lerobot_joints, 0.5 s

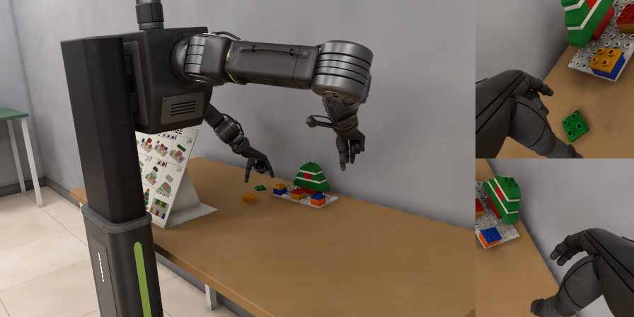R joints 70 79 -94 123 52 -39 34, 443 -273 163, 1 -1 -100, 90 43 0, 56, tips 13 5 104, 20 73 105, 5 73 105, -9 34 55, -19 34 49. L joints 75 41 -122 111 15 -48 91, 454 115 43, 0 0 -100, -94 34 0, 58, tips 12 7 104, 15 -88 104, 5 -39 76, -8 -33 56, -18 -33 50. Torso joints 768. Base. Camera -491 -1044 506, 58 78 -25, 79 -61 -8
{"right_j1.pos": 69.8, "right_j2.pos": 79.4, "right_j3.pos": -94.3, "right_j4.pos": 123.4, "right_j5.pos": 51.8, "right_j6.pos": -38.8, "right_j7.pos": 33.6, "right_grip.pos": 69, "right_thumb_x.pos": 12.8, "right_thumb_y.pos": 4.9, "right_thumb_z.pos": 104.1, "right_index_x.pos": 19.7, "right_index_y.pos": 73.3, "right_index_z.pos": 104.9, "right_middle_x.pos": 5.5, "right_middle_y.pos": 73.2, "right_middle_z.pos": 105.1, "right_ring_x.pos": -8.6, "right_ring_y.pos": 33.7, "right_ring_z.pos": 55.0, "right_little_x.pos": -18.6, "right_little_y.pos": 33.7, "right_little_z.pos": 49.0, "left_j1.pos": 75.2, "left_j2.pos": 40.9, "left_j3.pos": -121.8, "left_j4.pos": 110.6, "left_j5.pos": 14.8, "left_j6.pos": -47.6, "left_j7.pos": 90.9, "left_grip.pos": 72, "left_thumb_x.pos": 12.4, "left_thumb_y.pos": 7.4, "left_thumb_z.pos": 104.0, "left_index_x.pos": 14.6, "left_index_y.pos": -87.6, "left_index_z.pos": 104.3, "left_middle_x.pos": 4.6, "left_middle_y.pos": -38.8, "left_middle_z.pos": 76.2, "left_ring_x.pos": -8.3, "left_ring_y.pos": -33.5, "left_ring_z.pos": 55.5, "left_little_x.pos": -18.1, "left_little_y.pos": -32.8, "left_little_z.pos": 50.2, "t1.pos": 768.5, "forward.pos": 0.0, "left.pos": 0.0, "turn_left.pos": 0.0}

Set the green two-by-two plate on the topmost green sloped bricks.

{"right_j1.pos": 69.8, "right_j2.pos": 79.4, "right_j3.pos": -94.3, "right_j4.pos": 123.4, "right_j5.pos": 51.8, "right_j6.pos": -38.8, "right_j7.pos": 33.6, "right_grip.pos": 69, "right_thumb_x.pos": 12.9, "right_thumb_y.pos": 5.0, "right_thumb_z.pos": 104.1, "right_index_x.pos": 19.7, "right_index_y.pos": 73.5, "right_index_z.pos": 105.0, "right_middle_x.pos": 5.5, "right_middle_y.pos": 73.3, "right_middle_z.pos": 105.2, "right_ring_x.pos": -8.6, "right_ring_y.pos": 33.7, "right_ring_z.pos": 54.4, "right_little_x.pos": -18.4, "right_little_y.pos": 33.7, "right_little_z.pos": 49.1, "left_j1.pos": 74.0, "left_j2.pos": 40.4, "left_j3.pos": -121.6, "left_j4.pos": 109.3, "left_j5.pos": 13.8, "left_j6.pos": -47.2, "left_j7.pos": 91.3, "left_grip.pos": 62, "left_thumb_x.pos": 12.5, "left_thumb_y.pos": 2.5, "left_thumb_z.pos": 104.2, "left_index_x.pos": 12.6, "left_index_y.pos": -75.9, "left_index_z.pos": 98.7, "left_middle_x.pos": 5.3, "left_middle_y.pos": -36.3, "left_middle_z.pos": 62.8, "left_ring_x.pos": -8.3, "left_ring_y.pos": -33.4, "left_ring_z.pos": 55.5, "left_little_x.pos": -18.0, "left_little_y.pos": -32.7, "left_little_z.pos": 50.3, "t1.pos": 768.5, "forward.pos": 0.0, "left.pos": 0.0, "turn_left.pos": 0.0}
